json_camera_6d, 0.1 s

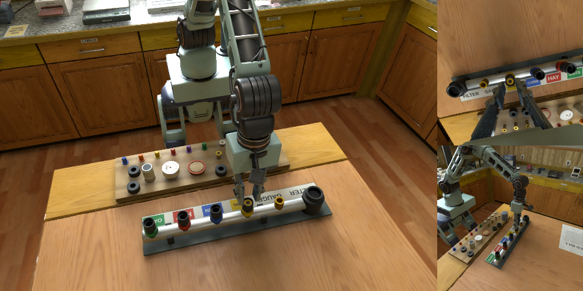R 70 114 694, 2 70 71, -96 20 -17, 28. Base. Camera 694, -2 -70 -71
{"arm": {"position": [0.070, 0.114, 0.694], "rotation": [0.262, 0.685, -0.680, -0.965, 0.201, -0.168], "gripper": 0.028}, "base": [0.000, 0.000, 0.000]}

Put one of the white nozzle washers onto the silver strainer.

{"arm": {"position": [0.076, 0.089, 0.701], "rotation": [0.312, 0.674, -0.670, -0.950, 0.237, -0.204], "gripper": 0.031}, "base": [0.000, 0.000, 0.000]}
